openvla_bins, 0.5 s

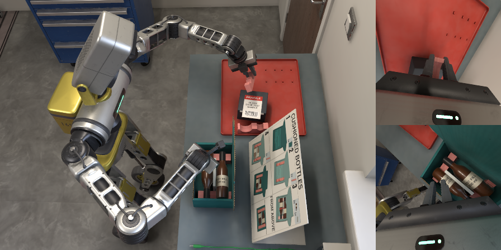R 70 116 1423, 20 0 98, 74 65 -15, 14. L 273 -223 1652, 48 44 75, 88 -23 -43, 21. Base. Camera 1438, -7 -52 -85

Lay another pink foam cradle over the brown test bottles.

117 97 129 160 138 194 75 96 164 101 71 175 139 43 128 128 128
